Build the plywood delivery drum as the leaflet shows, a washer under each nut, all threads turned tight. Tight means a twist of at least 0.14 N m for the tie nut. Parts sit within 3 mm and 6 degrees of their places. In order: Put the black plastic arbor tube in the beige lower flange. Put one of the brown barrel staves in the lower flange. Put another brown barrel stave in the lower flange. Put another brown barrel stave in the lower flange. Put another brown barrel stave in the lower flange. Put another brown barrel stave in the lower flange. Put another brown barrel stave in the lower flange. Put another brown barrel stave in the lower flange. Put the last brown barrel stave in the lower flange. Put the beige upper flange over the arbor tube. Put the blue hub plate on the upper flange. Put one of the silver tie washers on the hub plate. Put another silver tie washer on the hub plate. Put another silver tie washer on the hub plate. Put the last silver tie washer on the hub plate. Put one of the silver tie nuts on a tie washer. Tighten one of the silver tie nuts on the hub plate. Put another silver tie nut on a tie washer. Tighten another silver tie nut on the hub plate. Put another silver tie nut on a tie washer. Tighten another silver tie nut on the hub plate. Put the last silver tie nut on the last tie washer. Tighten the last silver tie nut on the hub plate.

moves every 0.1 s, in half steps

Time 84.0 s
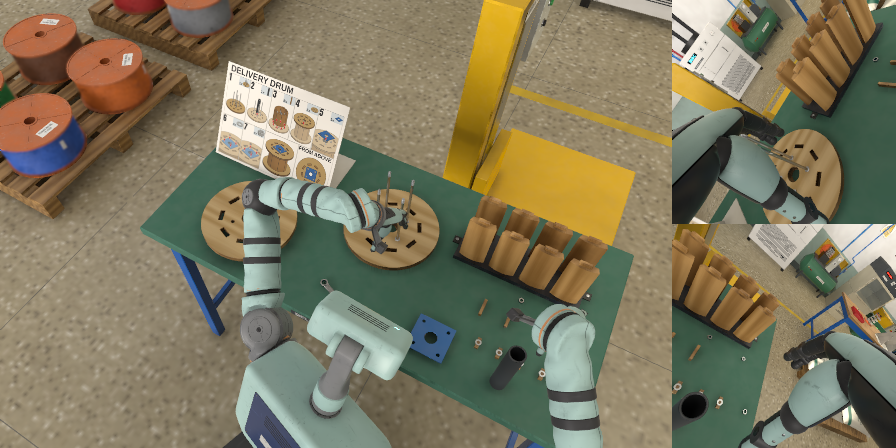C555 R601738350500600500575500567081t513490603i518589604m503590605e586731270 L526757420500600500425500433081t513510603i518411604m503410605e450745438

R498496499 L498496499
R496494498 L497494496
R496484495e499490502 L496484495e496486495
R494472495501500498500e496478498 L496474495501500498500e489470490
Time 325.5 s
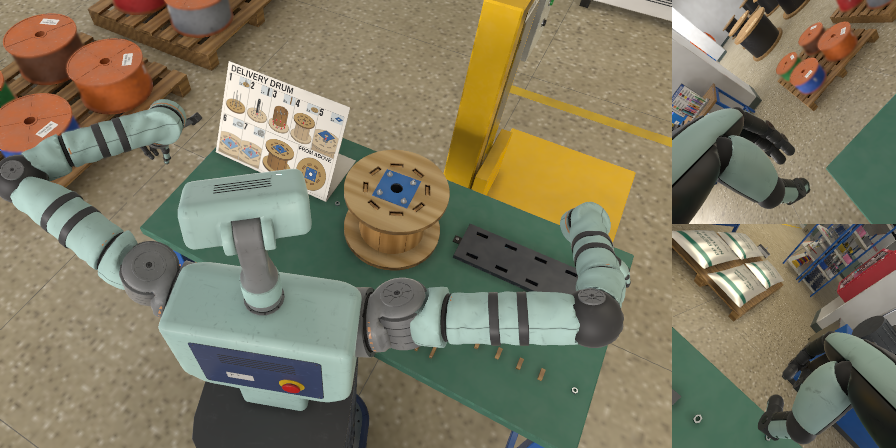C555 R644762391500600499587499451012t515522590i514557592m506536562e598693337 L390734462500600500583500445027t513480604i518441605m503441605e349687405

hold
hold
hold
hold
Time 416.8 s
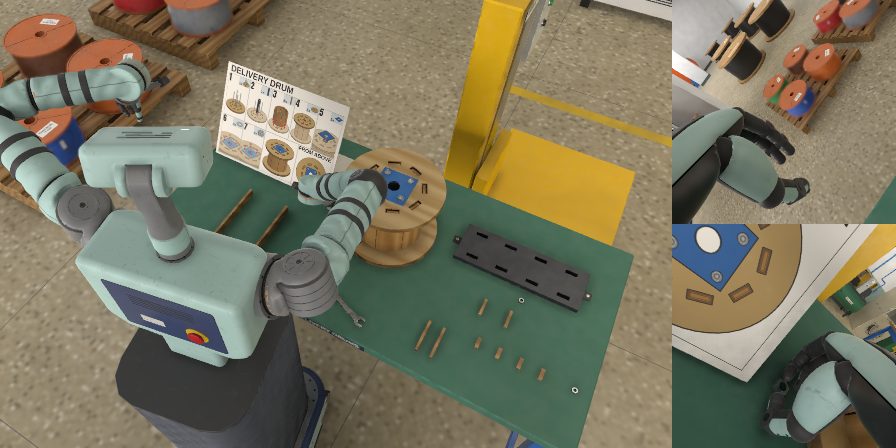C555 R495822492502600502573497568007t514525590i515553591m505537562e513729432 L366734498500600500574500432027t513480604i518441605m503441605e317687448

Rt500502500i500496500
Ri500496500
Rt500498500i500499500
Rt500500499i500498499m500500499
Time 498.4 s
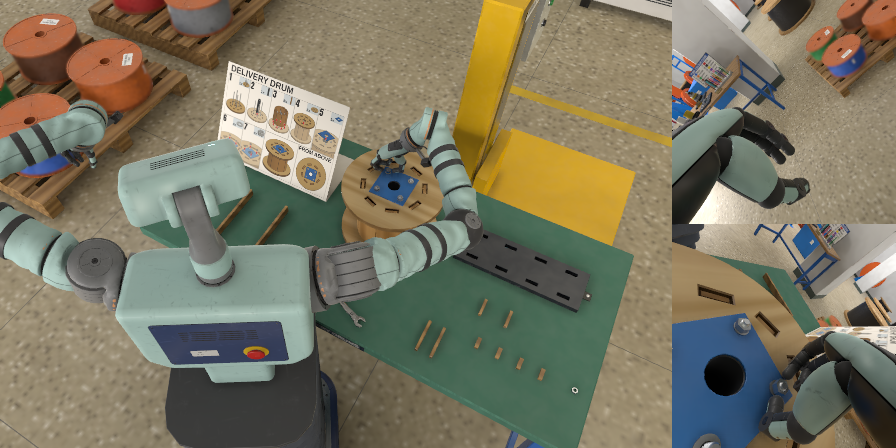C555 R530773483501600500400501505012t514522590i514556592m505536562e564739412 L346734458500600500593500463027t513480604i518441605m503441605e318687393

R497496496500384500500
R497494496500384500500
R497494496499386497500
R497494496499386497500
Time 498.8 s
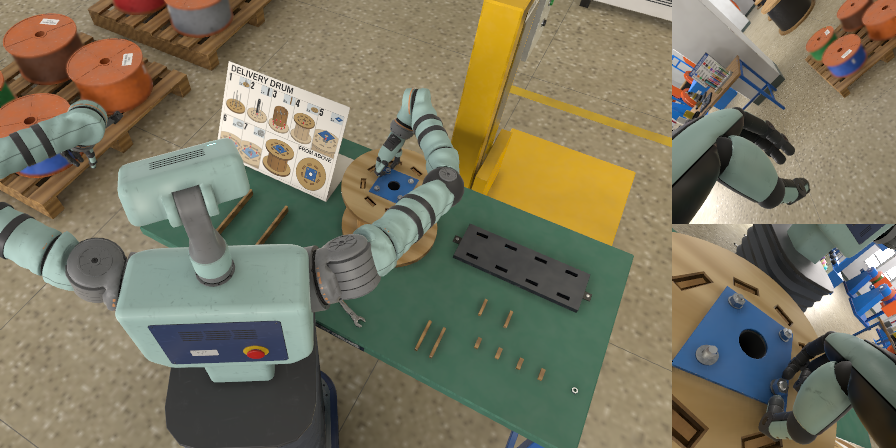C555 R529773483499600501432500427012t514522590i514556592m505536562e554725429 L346734458500600500593500463027t513480604i518441605m503441605e318687393

R498496495499384497500
R498496495502384496500
R500496496502384496500
R503496495500384496500
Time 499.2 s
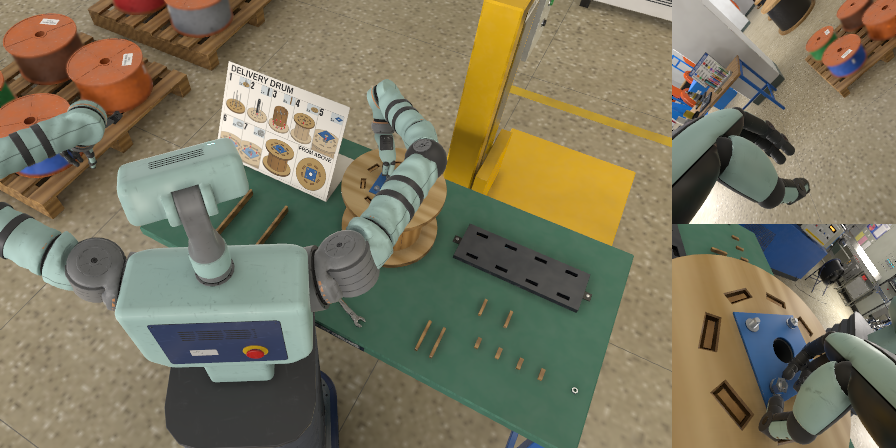C555 R529773483499600501514501401012t514522590i514556592m505536562e544712438 L346735458500600500593500463027t513480604i518441605m503441605e318687393

R503498495500384496500e488462505
R503498495499384497500
R502498496499384497500
R502498496501386498500e527476478
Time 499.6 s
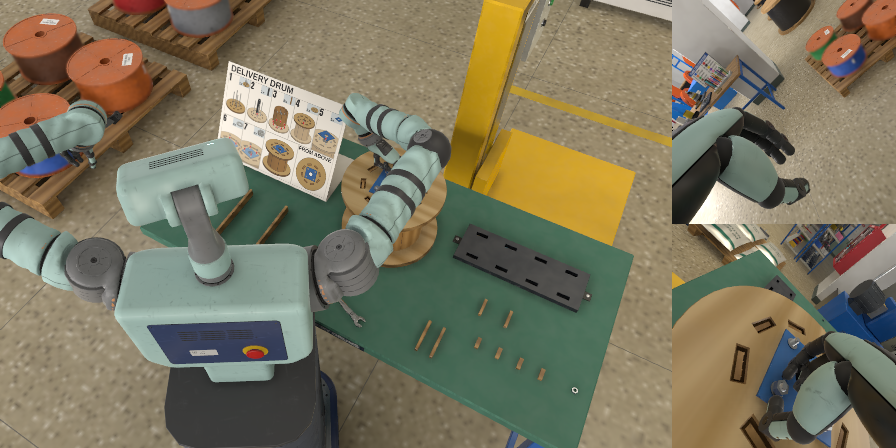C555 R530773482500600500586500449012t514522590i514556592m505536562e544703437 L346735458500600500593500463027t513480604i518441605m503441605e317687393

R504498497500388500500
R503498499500386500500
R501498498500386500500
R503498499500388500500
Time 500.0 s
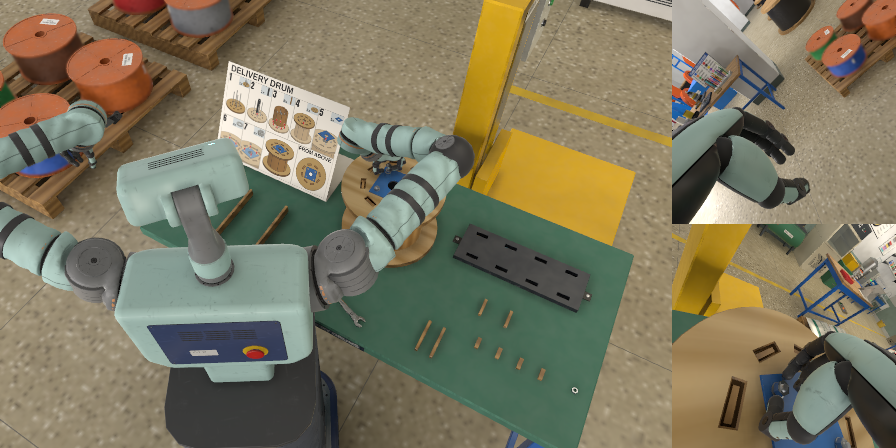C555 R530773483500600500597500524012t514522590i514556592m505536562e554699428 L346734458500600500593500463027t513480604i518441605m503441605e318687393

R503498499500388500500t501502501i500498500
R503496499500388500500t500502500i500498499
R503496499502392501500t501507498i501493497m500500498
R503498499501432503500t500503500i500496500m500500501
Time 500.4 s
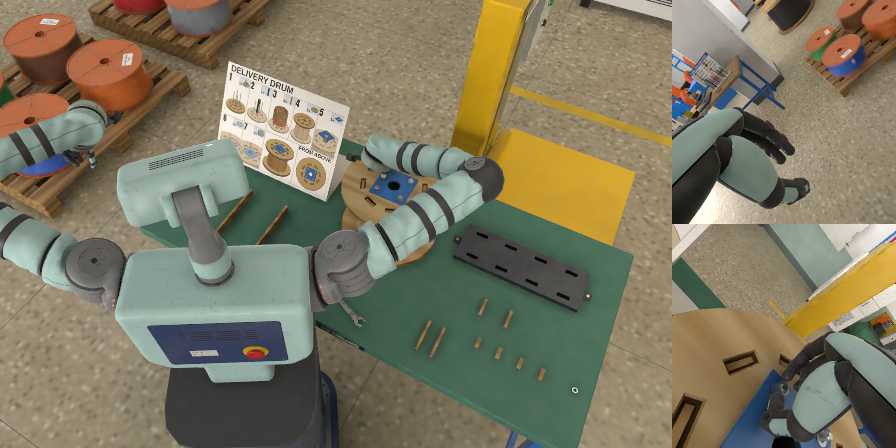C555 R530773483502600500540499592006t514526590i515552590m505536561e566698412 L346734458500600501593500463027t513480604i518441605m503441605e318687393

R503496499501478503500t500503500i500496501
Rt500501501i500498502
R500498500501508503500t500502500
R501498498501544503500t501503498i501495497m500501499
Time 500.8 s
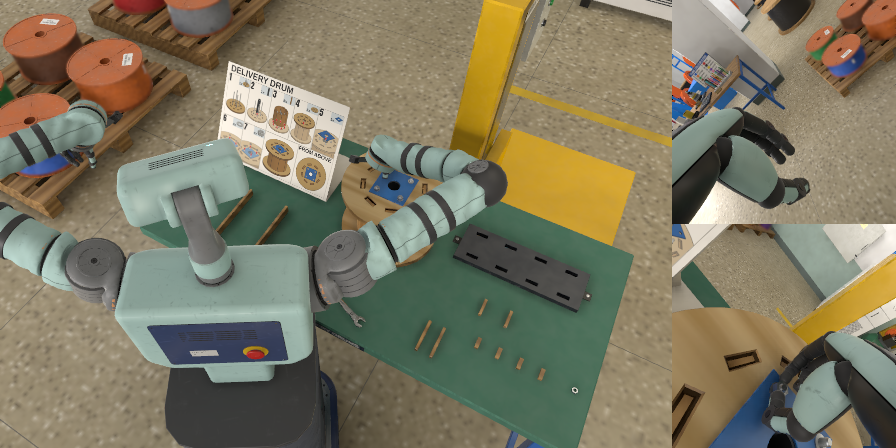C555 R530773483500600500542500591004t514527591i515550592m505536563e567698410 L346734458500600500593500463027t513480604i518441605m503441605e318687393

R499498497500584500500t502512494i503488492m500500498
R499498497500604500500t503518489i504482487m500500497
R496496498500608500500t502516491i504484489m500500497
R496496498501610498500t502518490i504483489m500500497
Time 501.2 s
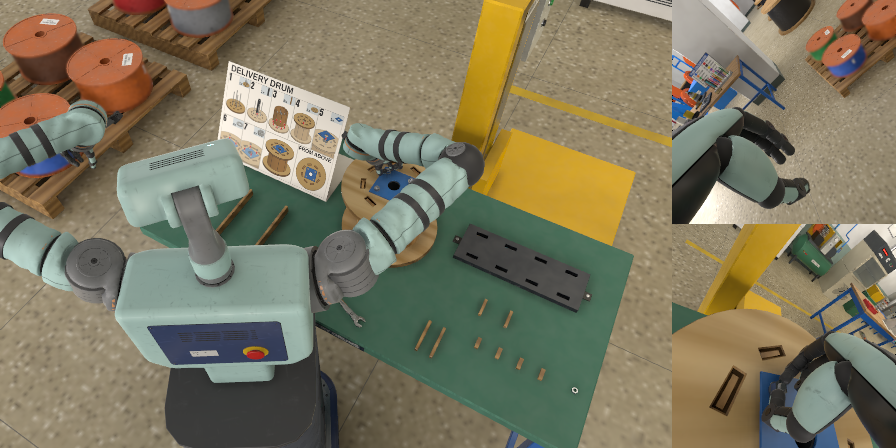C555 R530773482499600500589501545003t515528590i515549591m505536560e558699423 L346734458500600501593500463027t513480604i518441605m503441605e318687393

R496498498501610498500t502516491i504484490m500500497
R496498498500610500500t501514492i503486491
R497498501500610500500t501512494i503487493m500500497
R497498501500610500500t501510495i502489494
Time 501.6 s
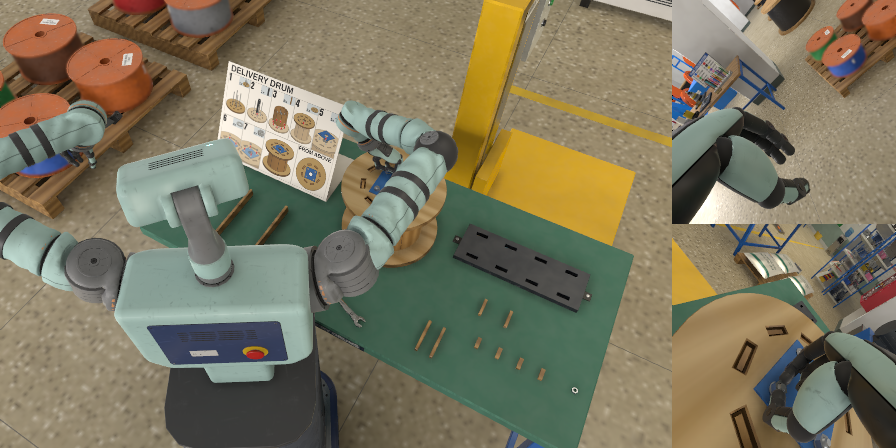C555 R530773482500600501589500454002t514528590i515549592m505536556e547702434 L346734458500600501593500463027t513480604i518441605m503441605e318687393

R497498501500610500500t501508496i502490495m500500497
R497498501500610500500t501507496i502492495
R497498501500610500500t501505498i502493496m500501498
R499500502500610500500i501493496
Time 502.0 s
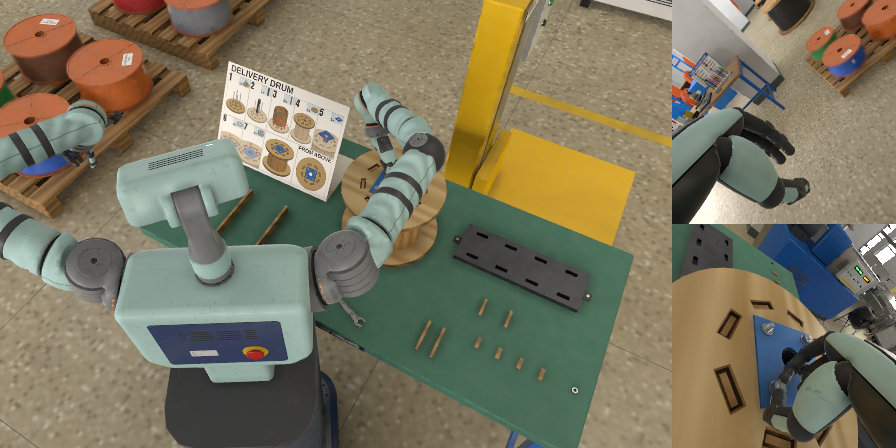C555 R529773482500600500525500403002t515529590i516550593m505537553e542709439 L346734458500600501593500463027t513480604i518441605m503441605e318687393

R499500502500610500500t501504498m500501499e511548492
R500500500502610501500
R500500500500610500500i502491495
R500500500499610502500t500505498
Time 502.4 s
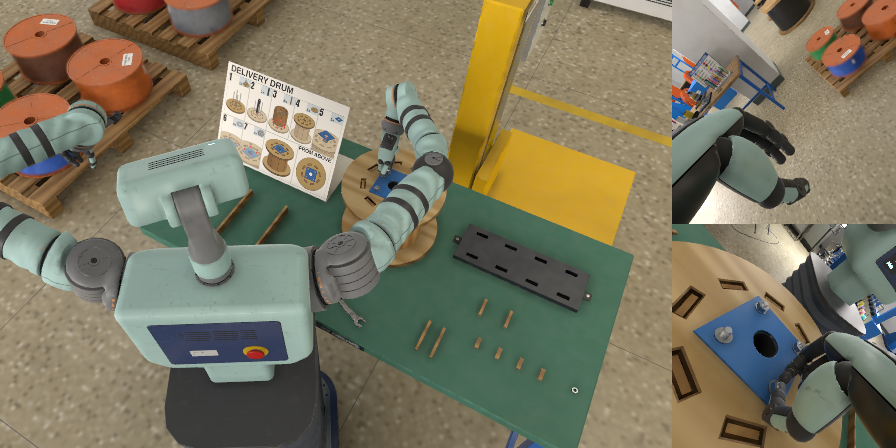C555 R529773483501600501445501416003t515528590i515550592m505538553e548719435 L346734458500600501593500463027t513480604i518441605m503441605e318686393

R501498498501610503500t500507497i502490494
R503498499499610502500t500508497e554570433
R503498499499612502500
R503498499501612503500
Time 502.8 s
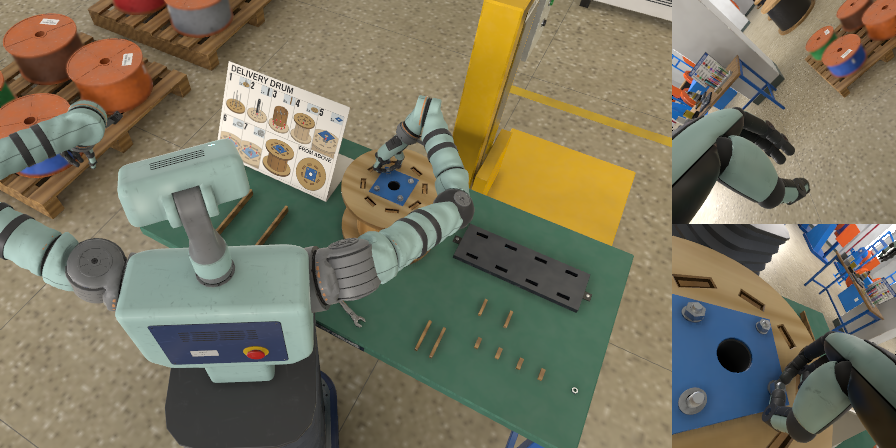C555 R529773483501600500401501485003t515528590i515549592m505538553e560733421 L346734458500600501593500463027t513480604i518441605m503441605e317687393

R504498497501610503500
R502500496501610503500e524562422
R502500496501612503500
R502500496501612503500
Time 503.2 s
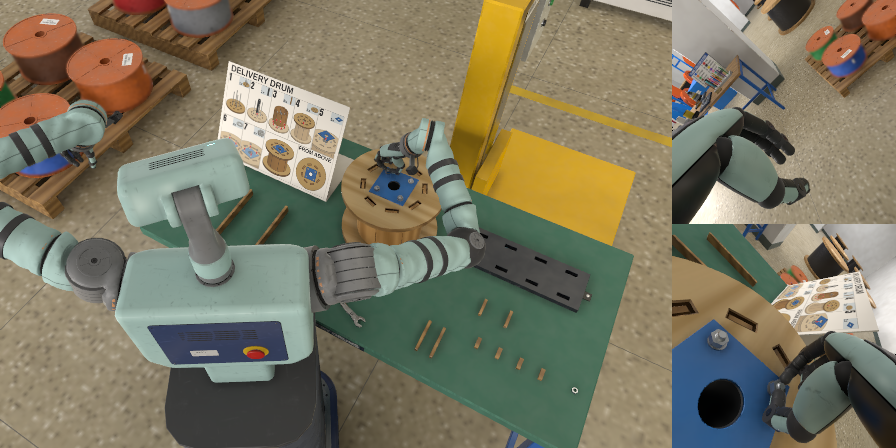C555 R530773484501600500423501564003t515528590i515549592m505538553e566745404 L346734458500600500593500463027t513480604i518441605m503441605e318687393

R500498496501604503500t501506498i502493496e500542455
R500498496501566503500t500502499i500497498
Rt500499500i500501500
hold
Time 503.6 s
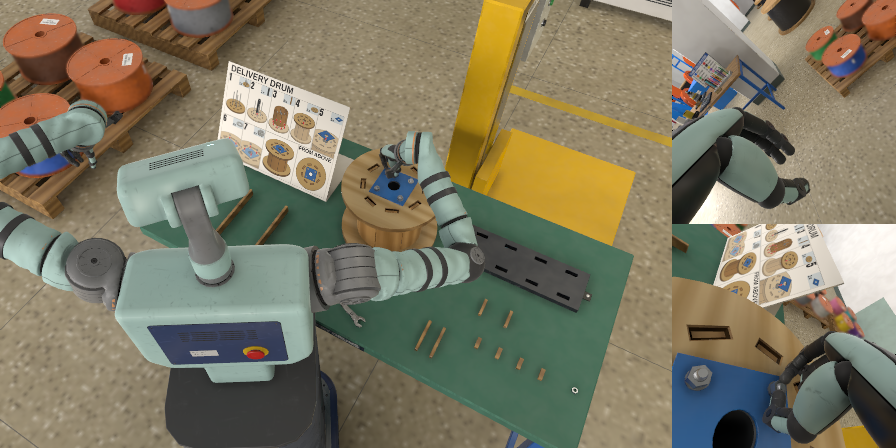C555 R530773483500600500454500589005t514527590i515550592m505538553e566751398 L346734458500600500593500463027t513480604i518441605m503441605e318687393

Rt501498500i500502500
Rt500497500i499503500
Rt500494501i499506499m500500501
Rt499496501i499505500m500499505
Rt500499501m500500505
